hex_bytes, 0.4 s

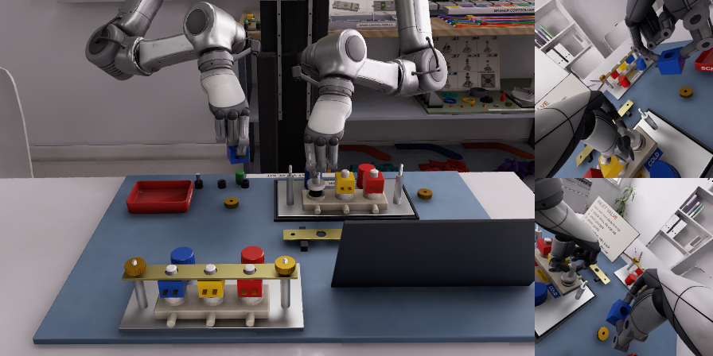R -66 377 799, 0 100 0, 28 0 -96, 17, tips 16 27 122, 18 73 124, 7 48 68, -11 46 61. L 87 428 792, 0 100 0, 30 0 95, 1, tips 17 -37 122, 19 -63 124, 7 -47 76, -11 -44 68. Base. Camera 518, -1 48 88, 100 2 0

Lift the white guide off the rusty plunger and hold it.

800800800800800800FA28008008008008008008008008008008008008048026A1800800800FFF8008008008008008008027FF7C78007F37D0800800800
